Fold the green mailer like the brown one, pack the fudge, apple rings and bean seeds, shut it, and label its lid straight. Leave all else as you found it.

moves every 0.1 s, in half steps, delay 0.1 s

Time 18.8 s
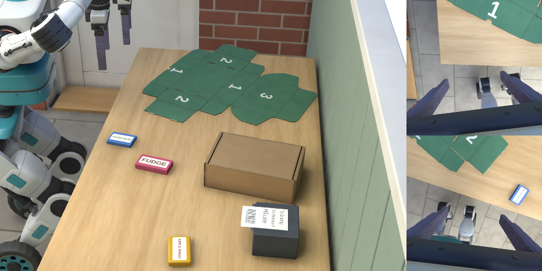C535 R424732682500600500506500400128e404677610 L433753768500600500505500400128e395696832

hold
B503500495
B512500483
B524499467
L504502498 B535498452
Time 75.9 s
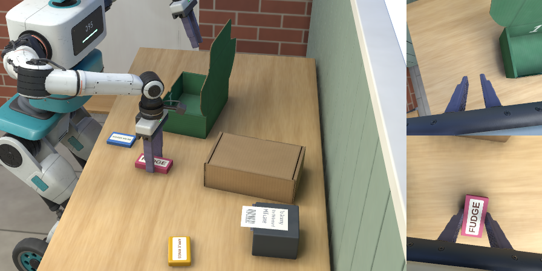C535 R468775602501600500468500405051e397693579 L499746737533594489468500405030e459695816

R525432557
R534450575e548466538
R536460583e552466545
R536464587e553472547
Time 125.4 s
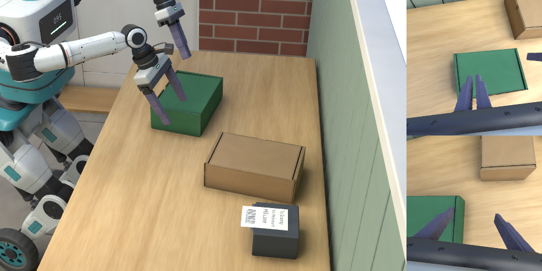C535 R483750631542591499460518410102e386694601 L490738695537588471469483407008e450686788

R480504418516522484500 L569504523500504532500
R481506426514522485500 L564502520499502528500
R481504428514522485494 L548502515500502519500
R481504420516522484500 L522502507501502508500
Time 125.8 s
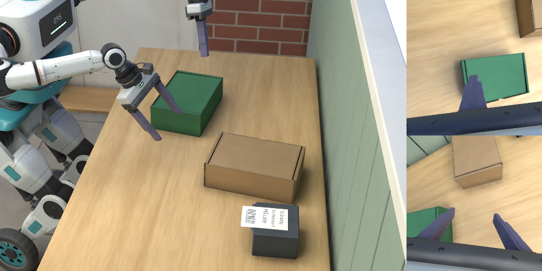C535 R478751611555584502448536423090e370701591 L506739700511595470471474408000e453692779

R478504412518524483494e431518477
R479504414517524481500 L503498501
R479502414517526481494
R478504412518526483500
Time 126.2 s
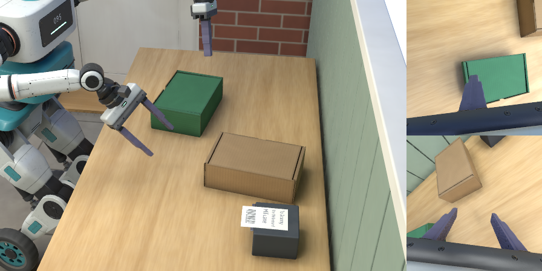C535 R473752592566575501441553439078e355705586 L507739701509595470471474408000e453692775

R478504412517526481494
R478504412515524482500
R478504410515524482494
R478504410517526481500
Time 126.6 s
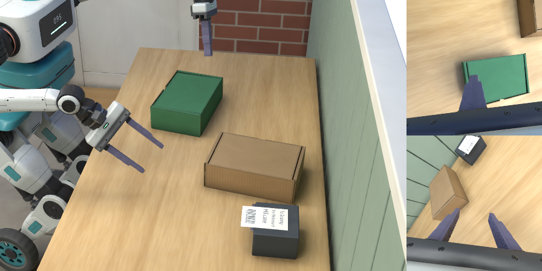C535 R468752573575566497439568458066e344711584 L508739701509595470471474408000e453692775

R475504409517526481494
R474502407517524481500
R476504407517524481493
R475506403517526481500
